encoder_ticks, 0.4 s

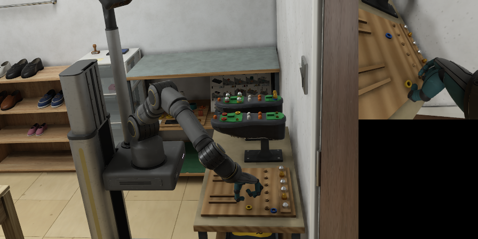R joints 48 42 -5 75 47 62 -99, 463 -326 44, 2 1 -100, 90 43 2, 16, tips 14 19 90, 14 59 92, 5 37 62. Torso joints 406. Base. Camera 515 -1448 790, -20 90 -38, 98 17 -11
2594,2528,1993,2898,2581,2756,922,16,14,19,90,14,59,92,5,37,62,406,0,0,2048

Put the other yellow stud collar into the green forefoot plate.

2595,2535,1996,2903,2584,2746,914,16,14,19,90,14,60,92,5,37,62,406,0,0,2048
